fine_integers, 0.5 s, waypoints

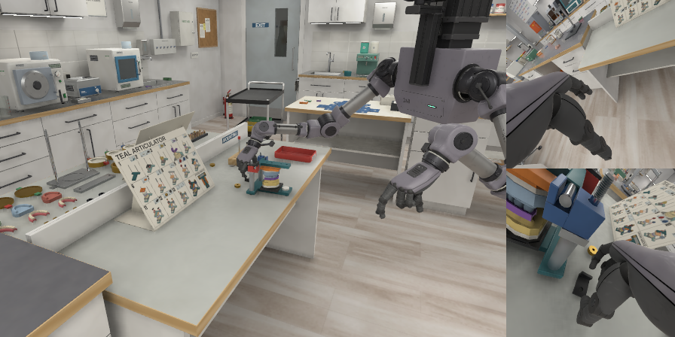R 612 -428 24, 0 0 -100, 87 50 0, 33, tips 15 14 110, 24 79 112, 5 44 74, -11 40 66, -27 38 59. L 470 360 214, 0 0 -100, -98 17 0, 96, tips 15 10 124, 26 -103 125, 5 -104 125, -11 -40 66, -27 -37 59. Base. Camera 1119 964 650, -33 -87 -37, -93 36 0
61153,-42774,2417,-15721,-27191,7,3261,1519,1376,11017,2378,7884,11150,500,4391,7371,-1131,4018,6621,-2710,3785,5923,46969,36027,21402,-20166,24064,-61,9600,1484,1001,12370,2570,-10326,12484,500,-10403,12540,-1130,-4000,6570,-2701,-3744,5945,0,0,0

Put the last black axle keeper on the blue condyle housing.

61291,-42722,-178,-15722,-27193,7,3286,1515,1375,11010,2399,7905,11202,500,4392,7382,-1145,3995,6544,-2721,3755,5904,46954,36007,21388,-20166,24063,-60,9600,1493,1016,12384,2580,-10329,12482,500,-10453,12543,-1139,-3999,6579,-2736,-3782,5903,3,12,-1
